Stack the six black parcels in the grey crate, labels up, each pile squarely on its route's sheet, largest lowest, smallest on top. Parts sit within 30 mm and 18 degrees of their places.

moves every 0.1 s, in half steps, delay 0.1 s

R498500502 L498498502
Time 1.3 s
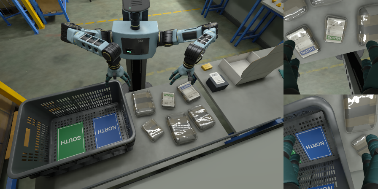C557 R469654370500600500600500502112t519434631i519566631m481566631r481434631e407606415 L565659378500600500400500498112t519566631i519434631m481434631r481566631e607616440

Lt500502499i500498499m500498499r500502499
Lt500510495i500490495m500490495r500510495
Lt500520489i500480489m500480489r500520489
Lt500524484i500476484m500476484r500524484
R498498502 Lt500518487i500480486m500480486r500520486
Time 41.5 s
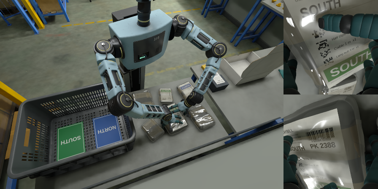C557 R559727335538592505408538488112t519433630i519567630m481569629r481432630e479628321 L569727356462592495408462488112t519567630i519432630m481432630r481567630e616631414

Rt500502501i500493503m500489504r500508503 Lt500491504i500518506m500515505r500485505
Rt500507502i500487504m500482506r500514504 Lt500489504i500521507m500516505r500483505
Rt500504501i500493502m500486505r500507502 Lm500513503
Rt500505502i500491503m500482506r500510503
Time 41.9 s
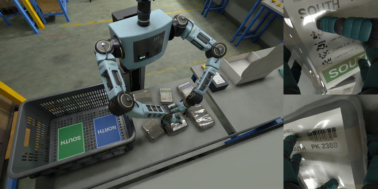C557 R559727335537593505408538487109t519437631i519562632m481571628r481438632e480629321 L568727355463593495408462487112t519560633i519432630m481441633r481560633e616631414

L494502499
hold
Ri500491502
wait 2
R505488503 L494490499
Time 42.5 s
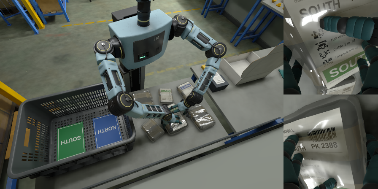C557 R559727335538592505409538487106t519439632i519561632m481571628r481439632e479629321 L569727355462592495409462487110t519559633i519433631m481442634r481559633e616631414

R505472503 L494474499
R505442503 L492444499
R500412502r500508502 L490412497e517452504
R494386497500498500500 L481388493500498498500e519438505
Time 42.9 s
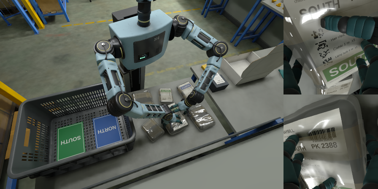C557 R559724335538592505409538487105t519440633i519561632m481570628r481440633e478627320 L569724355462592495409462487109t519558634i519433631m481442634r481557634e617629415

R486374488502494500500 L467374482498494500500r500495501e514436498
R474372471502488500500 L449372469498488500500t500499500i500518505
R469392466502486500500 L444392463498488502500
R477430477 L456432472
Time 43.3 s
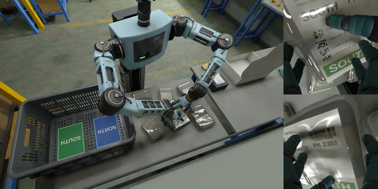C557 R556703331537593506409537483101t519442633i519560632m481570629r481448635e472615316 L565703352464593493409463482104t519554635i519434631m481445634r481548636e620619416

R491466491
L487488496
R507496505502500498500 L492494499498502502500
hold
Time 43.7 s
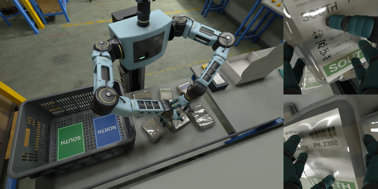C557 R553697329536593508410537479101t519442633i519560632m481570629r481448635e466610315 L561698350464593492410463479103t519554634i519434631m481445634r481548636e619616414

hold
hold
R498498502500500500500 L498498502500500500500
R498498502
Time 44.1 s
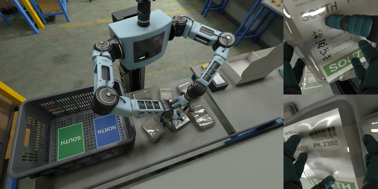C557 R553698328536593508410537479101t519442633i519560632m481570629r481448635e466611315 L561697350464593492410463479103t519554634i519434631m481445634r481548636e619616413

hold
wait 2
Rm500485505 L494498499
hold
hold
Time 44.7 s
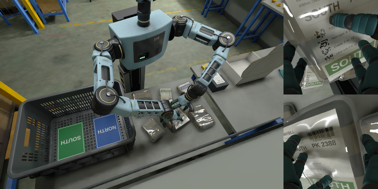C557 R553698328536593508410537478099t519442633i519557633m481568630r481448635e466610315 L562698350464593492410464478100t519554634i519437632m481448635r481548636e619616414

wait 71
R503488506t500502500i500493502m500483505r500503500 L490488497t500499500i500517504m500508501r500497500
R503476504500500498500t500503500i500492502m500481505r500504500 L483476494498500500500t500498501i500519504m500509502r500496501
R495456495502496498500i500491502r500504501 L472456486498496500500r500496501
R486438484502492498500 L460438477498492502500t500498500m500510501r500497500
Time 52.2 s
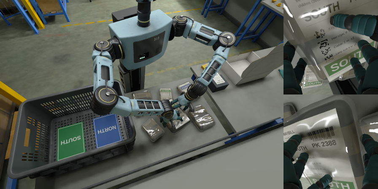C557 R552697328535593507410536478097t519444633i519557633m481568630r481450635e465610315 L561697350464593492410464477100t519553635i519437632m481448635r481546636e619615413

R471418468502486498500 L442418464498488502500t500499500m500510501
R459406455502482498500 L429404451498484502500
R452398446502478498500 L417396443498480500500
R445396441502476498500 L410394438496476503500
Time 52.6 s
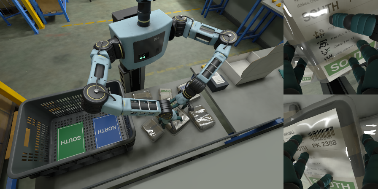C557 R547683321535593510412536470096t519445633i519557633m481568630r481450635e458605314 L554684344466593490412464469098t519551635i519437632m481448635r481543636e617610409

R443396439502474498500 L406394436496476503500e446448433
R443396439502474498500 L406396436496476503500
R443396441502474498500 L408396436496476503500
R446400443502476500500 L410398436496476503500
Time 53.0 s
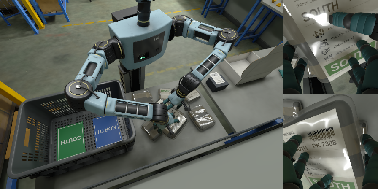C557 R537667310533593515418537456096t519445633i519557633m481568630r481451635e446601315 L540667334468594485417465456099t519551635i519437632m481448635r481543636e609602399

R451408450504478499500r500502500 L417404441496478503500
R458420459504480499500 L428416449496480503500
R470438472502486500500 L444436461496486503500
R482456484502490500500 L462456473496492503500
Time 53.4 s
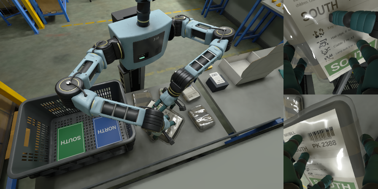C557 R528653301531593520424537446095t519445633i519557633m481568629r481451635e440599317 L527653325470594481424465445099t519551635i519437632m481449635r481543636e598594391

R494476497 L478472485494496503500
R501486504
hold
hold
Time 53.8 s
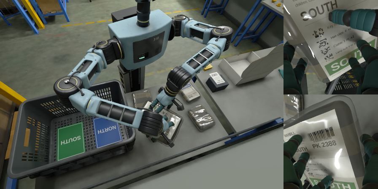C557 R526649298530593522426537443095t519445633i519557633m481569629r481451635e439598317 L524649322471593479426464443099t519551635i519436632m481449635r481543636e594592388

hold
hold
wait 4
B500499498
B500497496
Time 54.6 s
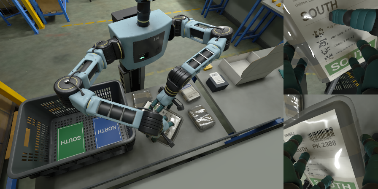C557 R526649298530593522426537443095t519445633i519557633m481569629r481451635e439598317 L524649322471593479426464443099t519551635i519436632m481449635r481543636e594592388

B499495494
B499494493
B499493491
B499491489
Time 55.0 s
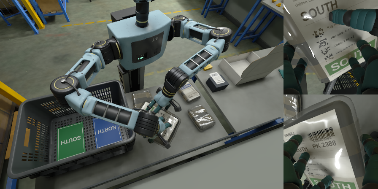C557 R522649297530593521425537444095t519445633i519557633m481569629r481451635e436598318 L520649321470593480425464444099t519551635i519436632m481449635r481543636e592592386

B498490488
B498490487
B499490486
B499489486
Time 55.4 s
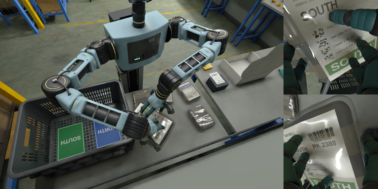C557 R514649295531593520424537447095t519445633i519557633m481569629r481451635e429598318 L514649319470593481424464446099t519551635i519436632m481449635r481543636e587592382

B498489486
B498490487
B499491487
B499491488
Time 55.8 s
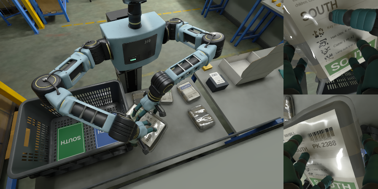C557 R505649293531593519422537450095t519445633i519557633m481569629r481451635e420598319 L505649317469593482422464450099t519551635i519436632m481449635r481543636e581592376

B499491490
B499493491
B499494493
B499496494
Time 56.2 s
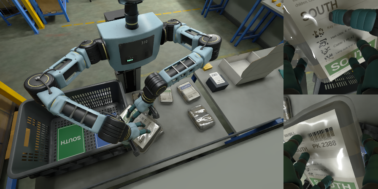C557 R497649291532593518420537453095t519445633i519557633m481569629r481451635e414598320 L498649315468593483420464452099t519551635i519436632m481449635r481543636e576592372

B499497497
hold
B500499499
B500498497
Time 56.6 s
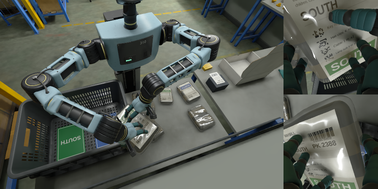C557 R495649291532593517420537453095t519445633i519557633m481569629r481451635e411598321 L496649315468593483420464453099t519551635i519436632m481449635r481543636e574592371

B500496495
B499495493
B499493491
B499492489
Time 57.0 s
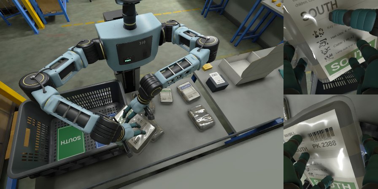C557 R491649290532593517419537454095t519445633i519557633m481569629r481451635e409598321 L493649314468593484419464454099t519551635i519436632m481449635r481543636e572592370

B499491488
B498490487
B498489487
B499489487
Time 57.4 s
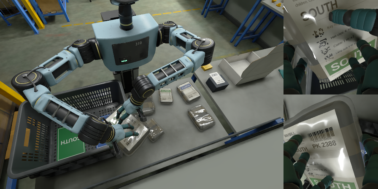C557 R484649289533593516417537457095t519445633i519557633m481569629r481451635e402598323 L486649313467593485417464457099t519551635i519436632m481449635r481543636e567592366

B499490487
R507498509 B498490487
B498490487
B499491488
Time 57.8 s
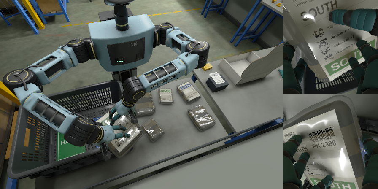C557 R473649288534593515416537460095t519445633i519557633m481569629r481451635e394598325 L477649312467593486416464460099t519551635i519436632m481449635r481543636e560592362

B499492490
B499493492
B499495493
B500497495
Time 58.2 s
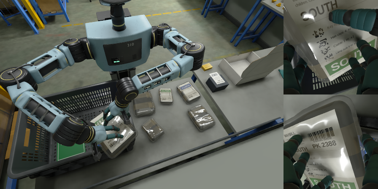C557 R466649288534593514415537463095t519445633i519557633m481569629r481451635e387598327 L470649311466593487415464463099t519551635i519436632m481449635r481543636e555592358

hold
B500499499
B500498498
B499497496
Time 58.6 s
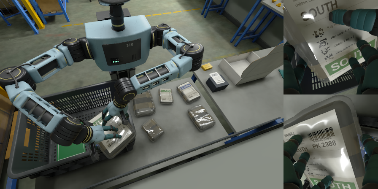C557 R465649287534593513414537464095t519445633i519557633m481569629r481451635e386598328 L469649311466593487414464463099t519551635i519436632m481449635r481543636e554592357

B499495494
B499494492
B499492490
B499491489
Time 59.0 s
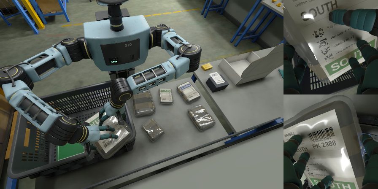C557 R460649287534593513414537465095t519445633i519557633m481569629r481451635e382598329 L465649311466593488414464465099t519551635i519436632m481449635r481543636e551592356

B499490488
B499490487
B498490486
B498490486
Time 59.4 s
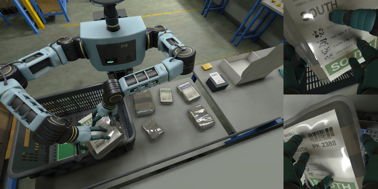C557 R451649287535593512413537468095t519445633i519557633m481569629r481451635e375598331 L457649310466593489412464468099t519551635i519436632m481449635r481543636e545592353

B498489487
B499490487
B499490488
B499491488
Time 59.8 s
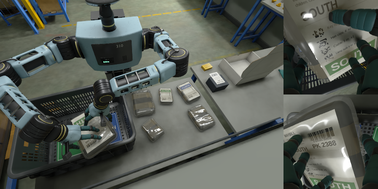C557 R442649288535593510411537472095t519445633i519557633m481569629r481451635e368598334 L448649311465593490411464471099t519551635i519436632m481449635r481543636e538592349

B499492490
B499494492
L498496500 B499495494
B499497496
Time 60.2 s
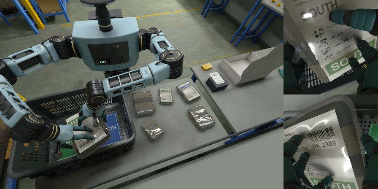C557 R435649288536593509411537474095t519445633i519557633m481569629r481451635e362598337 L442649311465593491410464474099t519551635i519436632m481449635r481543636e532592347

B500498497
hold
B500498498
B499497496
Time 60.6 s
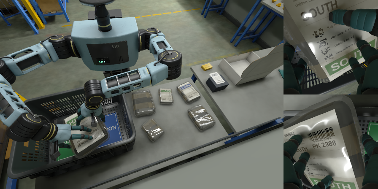C557 R434649288535593509410537475095t519445633i519557633m481569629r481451635e360598338 L441649311465593491410464474099t519551635i519436632m481449635r481543636e531592346

B499495494
B499494492
B499492490
B499491489
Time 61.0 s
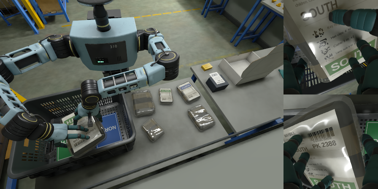C557 R429649289536593508410537476095t519445633i519557633m481569629r481451635e357598339 L437649311465593492410464476099t519551635i519436632m481449635r481543636e528592345

B499490488
B498490487
B498490486
B498490486
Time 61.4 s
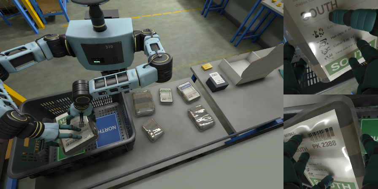C557 R420649289536593507409537480095t519445633i519557633m481569629r481451635e350598343 L429649312465593494409464479099t519551635i519436632m481449635r481543636e521592342

B499489486
B499490487
B499491488
B498492489
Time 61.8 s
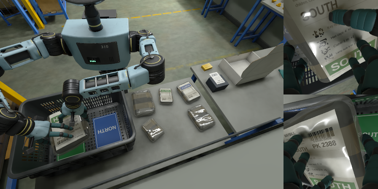C557 R411649291536593506409537483095t519445633i519557633m481569629r481451635e343598347 L420649313464593495408464483099t519551635i519436632m481449635r481543636e514592340

B499492491
B499494492
B499495494
B499497496
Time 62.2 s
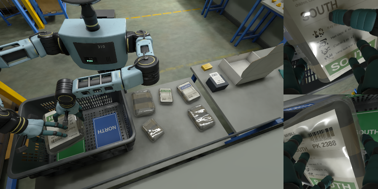C557 R405649292536593505408537485095t519445633i519557633m481569629r481451635e338598350 L415649314464593496408464485099t519551635i519436632m481449635r481543636e508592338

hold
B500499499
B500498497
B500496495
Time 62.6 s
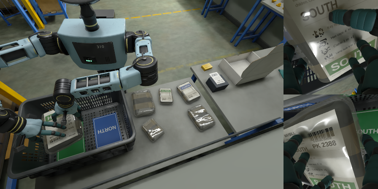C557 R403649292536593504408536486095t519445633i519557633m481569629r481451635e337598351 L413649314464593496408464486099t519551635i519436632m481449635r481543636e507592338

B499494492
B499492490
B499491489
B499491488
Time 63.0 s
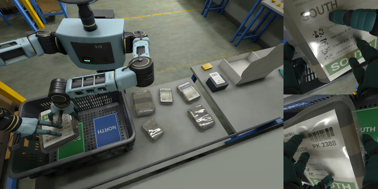C557 R398649294536593504408537488095t519445633i519557633m481569629r481451635e333598354 L408649315464593497408464488099t519551635i519436632m481449635r481543636e503592337

B498490487
B498490486
B498489487
B499490487
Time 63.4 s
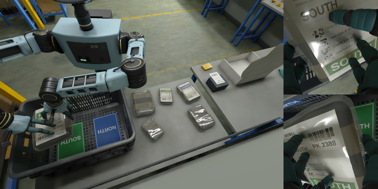C557 R389649296537593502407537492095t519445633i519557633m481569629r481451635e327598358 L400649317464593498407464491099t519551635i519436632m481449635r481543636e496592335

B499490488
B499492489
L498496498498502502500 B499493491
B499495493
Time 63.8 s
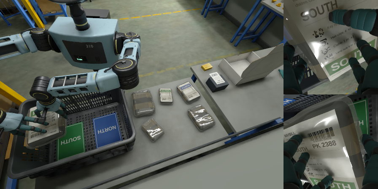C557 R381649298537593501407537495095t519445633i519557633m481569629r481451635e321598363 L393649319464593499407464494099t519551635i519436632m481449635r481543636e489592334

B499496495
L498496500
hold
hold
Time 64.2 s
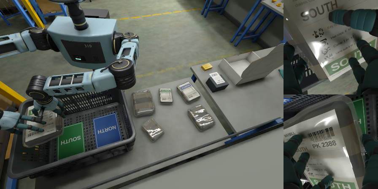C557 R378649299537593500407537496095t519445633i519557633m481569629r481451635e318598365 L390649320464593500407464496099t519551635i519436632m481449635r481543636e486592333

hold
hold
hold
hold
hold
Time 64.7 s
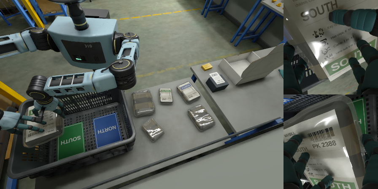C557 R378649299537593501407537496095t519445633i519557633m481569629r481451635e318598365 L390649320464593500407464496099t519551635i519436632m481449635r481543636e486592333

hold
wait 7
R511508505 L498506498
R512522502 L498520498
R512550500 L499548494
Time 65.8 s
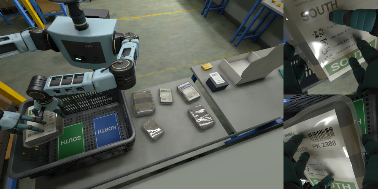C557 R378649299537593500407537496095t519445633i519557633m481569629r481451635e318598365 L390649320464593500407464496099t519551635i519436632m481449635r481543636e486592333

R514576496500502498500 L501576490
R515604494 L500602488
R517622492500500498500 L502620488499500504500
R515634494 L501632490
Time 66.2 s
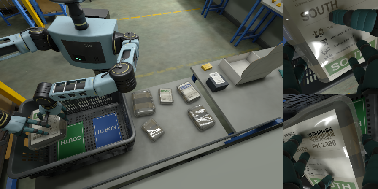C557 R379660298537593500407537496095t519445633i519557633m481569629r481451635e319602363 L391660318464593500407464496099t519551635i519436632m481449635r481543636e485597332

R514640496e523552475 L501638492
R512646500e523554479 L499644496
R511652505 L498648498496502503500
R511652507 L498650500
